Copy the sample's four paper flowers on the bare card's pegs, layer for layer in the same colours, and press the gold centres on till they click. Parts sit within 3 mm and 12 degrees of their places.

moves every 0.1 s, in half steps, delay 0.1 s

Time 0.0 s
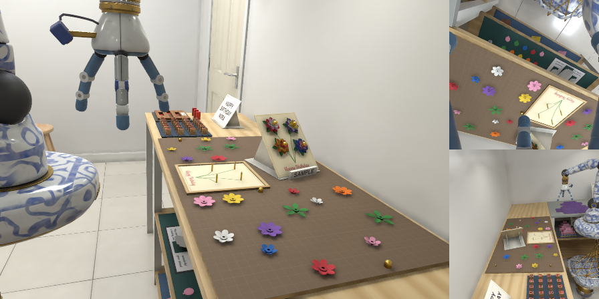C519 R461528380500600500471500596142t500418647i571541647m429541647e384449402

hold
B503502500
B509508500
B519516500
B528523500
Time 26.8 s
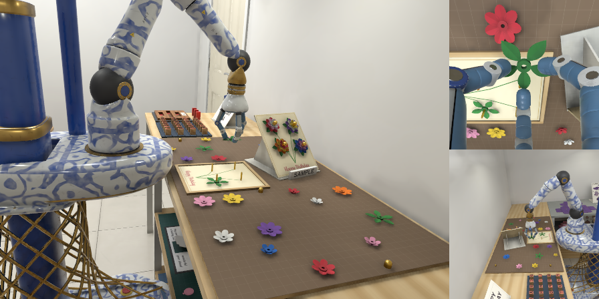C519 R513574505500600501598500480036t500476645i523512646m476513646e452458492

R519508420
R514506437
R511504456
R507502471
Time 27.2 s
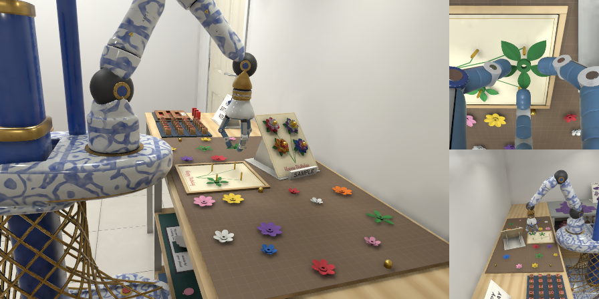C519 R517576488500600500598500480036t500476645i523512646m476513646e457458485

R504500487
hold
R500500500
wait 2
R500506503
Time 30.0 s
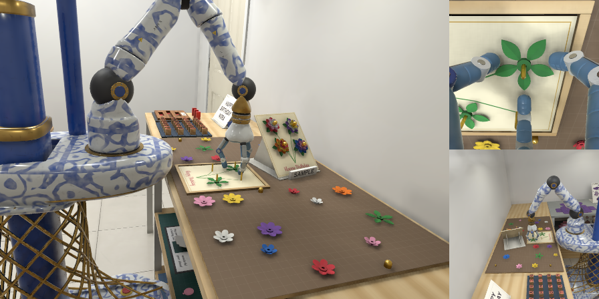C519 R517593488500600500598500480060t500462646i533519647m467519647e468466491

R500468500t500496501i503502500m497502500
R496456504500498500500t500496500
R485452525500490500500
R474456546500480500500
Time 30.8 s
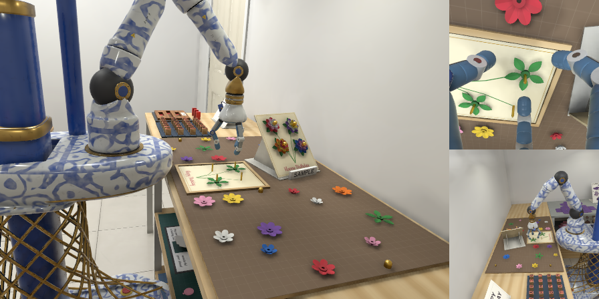C519 R509580503500600500600500503067t500458647i536521647m464521647e454458490

R470502554501466501500
R472504551501464501500
R474504549501466501500
R474506552500466500500
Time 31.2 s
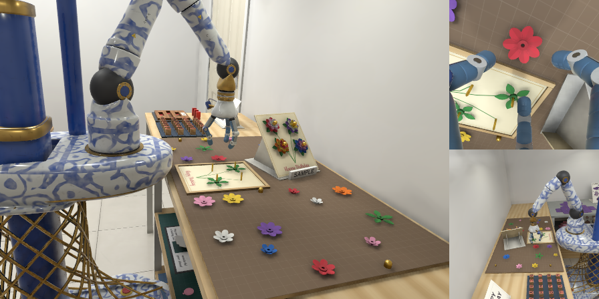C519 R502581514500600500596500528067t500458647i536521647m464521647e451458492

R471506555500464500500
R470506557500466500500
R467508559501468501500
R467508559501472501500e487510526
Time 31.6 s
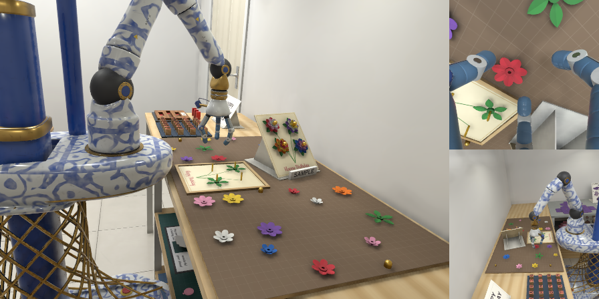C519 R496582526500600499586500552067t500458647i536521647m464521647e450460496

R471506555500478500500e487510526
R474504546500484500500e492508520
R483504533503488500500e496504513
R490504520
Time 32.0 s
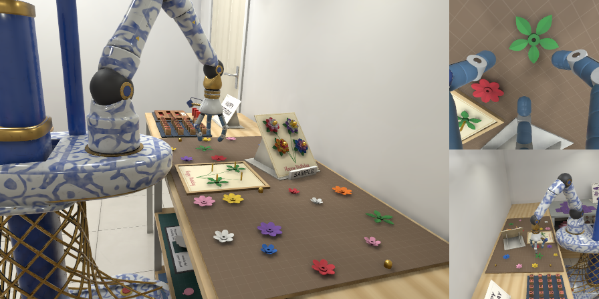C519 R490584537500600499577500564067t500458647i536521647m464521647e448462501

R495502509500496500500
hold
R500498500
hold
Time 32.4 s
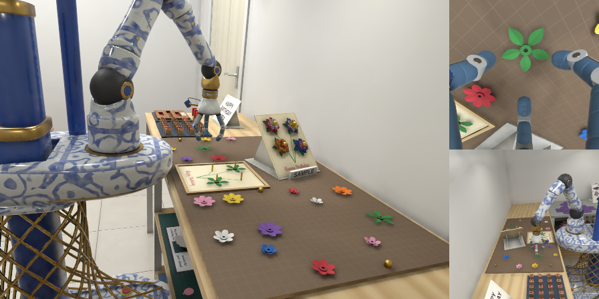C519 R489584539500600500575500566067t500458647i536521647m464521647e448462502

hold
hold
R500506500
R500512503
R499522504500502500500
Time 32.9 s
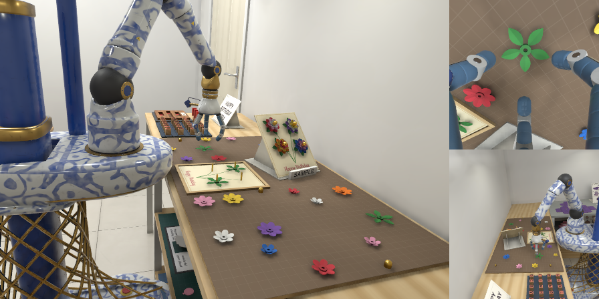C519 R489585539500600500575500566067t500458647i536521647m464521647e448462503

R497530503
R499534501
R500532500
R500526500
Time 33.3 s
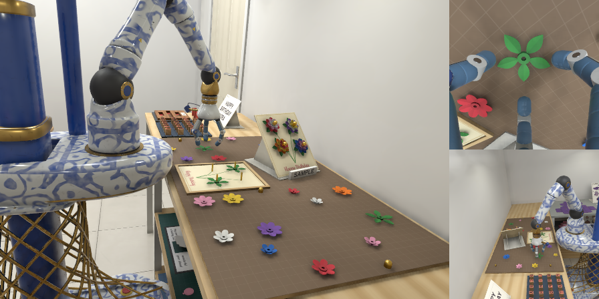C519 R489591540500600500575500566067t500458647i536521647m464521647e451466506

R500516500
R500508500
hold
hold
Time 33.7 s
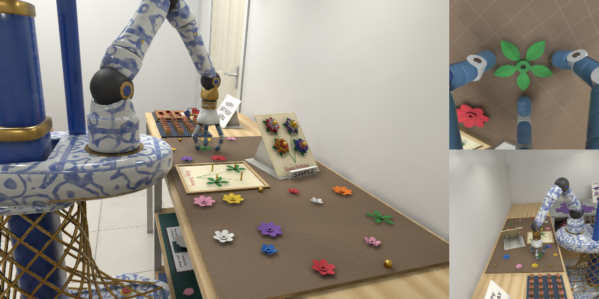C519 R489595540500600500575500566067t500458647i536521647m464521647e452467508

Rt500503500i497499500m503498500
Rt500508500i492496500m507495500
Rt500512500i489494500m511494500
Rt500512500i489493500m511494500
Rt500512500i489493500m511494500
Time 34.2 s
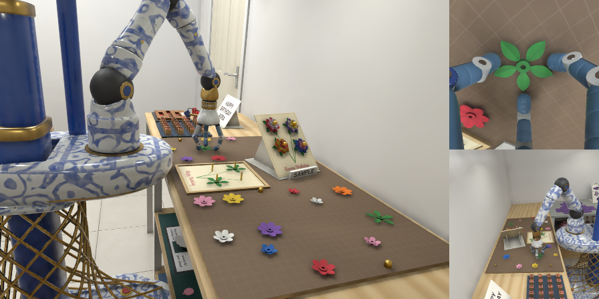C519 R489594540500600500575500566053t500465647i529517647m470517647e452467508

Rt500504500i498499499m502499499
Rt500503499i495497498m505497498
Rm505496497
hold
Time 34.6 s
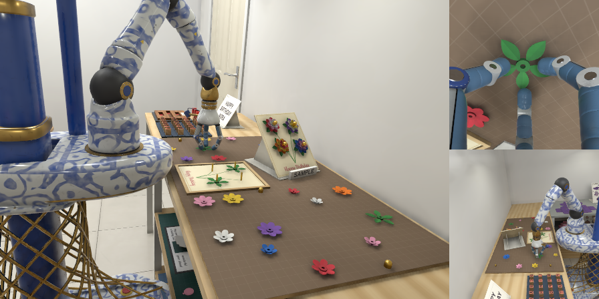C519 R489594540500600500575500566036t500474646i522512646m477514647e452467507

Rt500502499
Rm505497498
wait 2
R500490500
R500480500
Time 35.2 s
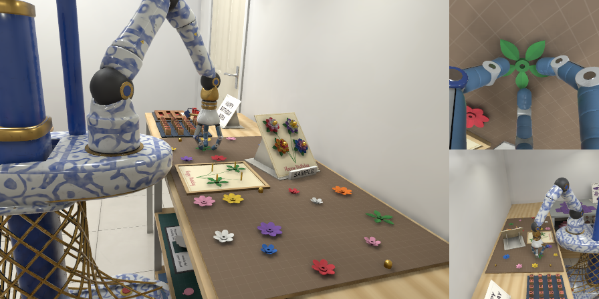C519 R489594540500600500575500566035t500474646i521511646m477514646e451466507

R501466496
R505456488500498500500
R514448472500496500500
R523446454500494500500
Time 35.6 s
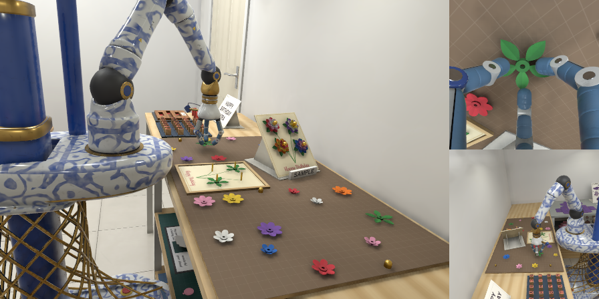C519 R489586539500600500575500566035t500474646i521510646m477514646e449462501

R531454434500492500500
R540464420499490501500
R544476410499488501500
R546486409500486500500
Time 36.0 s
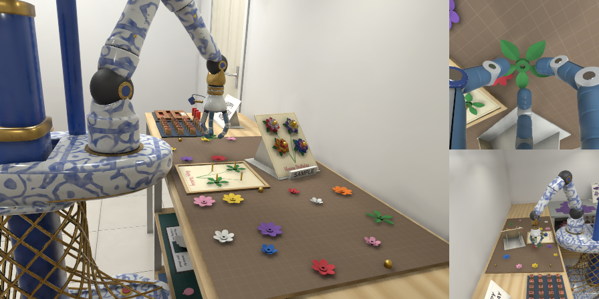C519 R497577524500600500570500571035t500474646i521510646m477514646e449457489

R546494409500484500500
R547498410499484501500
R547500407497484500500
R547500407499484499500
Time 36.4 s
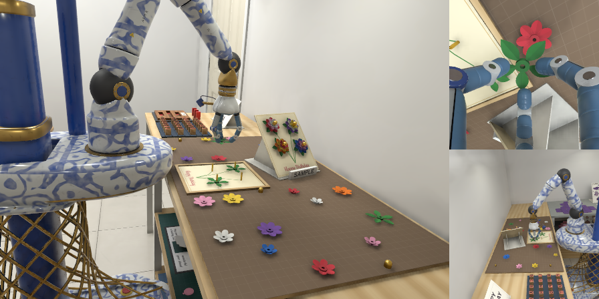C519 R507576504499600501561500579035t500474646i521510646m477514646e454456482

R546500409499486499500
R544500410500488500500
R542500416500490500500e526508483
R539500425499492499500
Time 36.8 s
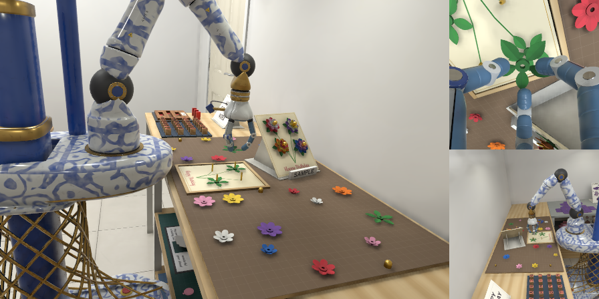C519 R517576484500600501553499585035t500474646i521510646m477514646e460457477

R533498438499494499500
R525500449499494499500
R518500465
R512500478
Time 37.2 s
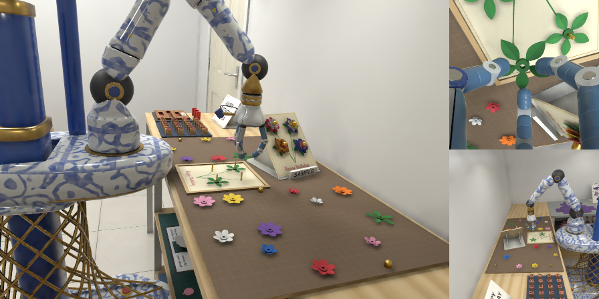C519 R524576471500600500549500587035t500474646i521510646m477514646e464458474

hold
hold
hold
R497506500
